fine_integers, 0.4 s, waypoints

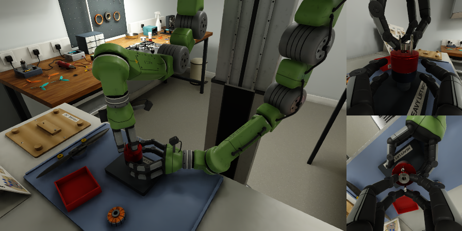R 484 -161 135, -1 0 -100, 54 84 -1, 19, tips 18 -18 147, 18 18 147, -18 6 143, -18 -8 143. L 465 -146 75, 51 -86 0, -86 -51 0, 71, tips 19 44 147, 18 -44 147, -18 -44 147, -18 44 147. Base. Camera 784 212 549, -69 -46 -56, -56 83 0
48433,-16104,13494,-8801,-30115,94,1917,1838,-1761,14665,1842,1756,14674,-1842,610,14307,-1842,-772,14313,46542,-14582,7547,15950,-9035,15946,7141,1881,4366,14695,1842,-4375,14657,-1842,-4426,14668,-1842,4405,14659,0,0,0

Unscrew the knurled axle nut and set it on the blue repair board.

48595,-14551,13494,5664,-30883,37,433,1843,-60,13961,1842,-675,13617,-1842,-430,13816,-1842,224,13842,46579,-14573,7614,15955,-9041,15941,7230,1879,4364,14700,1842,-4412,14658,-1842,-4489,14666,-1842,4459,14651,10,22,2
